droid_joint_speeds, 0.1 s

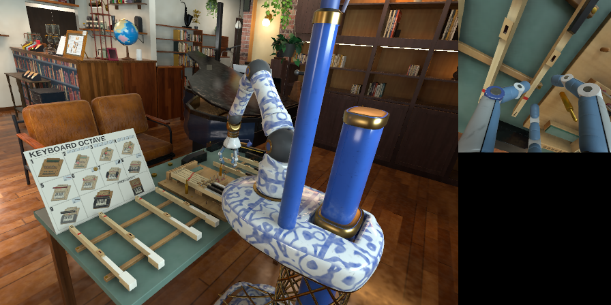R joints 35 46 1 98 -2 35 -123, 464 -271 68, 0 -1 -100, -2 100 -1, 48, tips 0 -17 147, 34 19 146, -34 20 147. Torso joints 573. Base. Camera -282 758 650, 55 -74 -38, -78 -62 8

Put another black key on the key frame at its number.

[0.01, 0.12, 0.00, -0.01, -0.01, -0.12, 0.00, 0.66, 0.000, 0.000, 0.000, 0.000, 0.000, 0.000, 0.000, 0.000, 0.000, 0.000, 0.000, 0.000, 0.00]
